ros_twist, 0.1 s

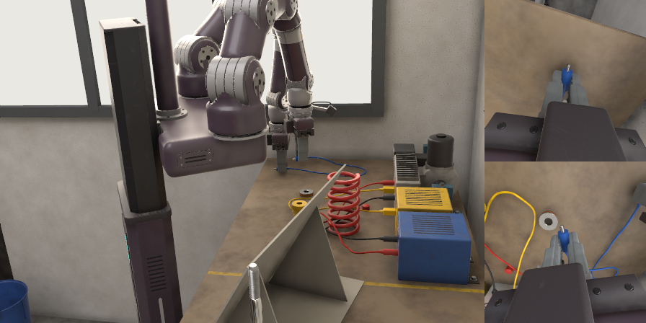R 328 124 890, 0 0 -100, 10 100 0, 12. L 320 274 804, 0 0 -100, 42 91 0, 12. Base. Camera -233 -1297 1450, 24 91 -35, 96 -28 -7

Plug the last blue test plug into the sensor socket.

right_twist: {linear: {x: 0.019, y: 0.000, z: 0.117}, angular: {x: 0.00, y: 0.00, z: -0.16}}
right_gripper: {position: 0.000}
left_twist: {linear: {x: 0.031, y: 0.025, z: 0.195}, angular: {x: -0.01, y: 0.00, z: -0.04}}
left_gripper: {position: 0.000}
cmd_vel: {linear: {x: 0.000, y: 0.000}, angular: {z: 0.00}}
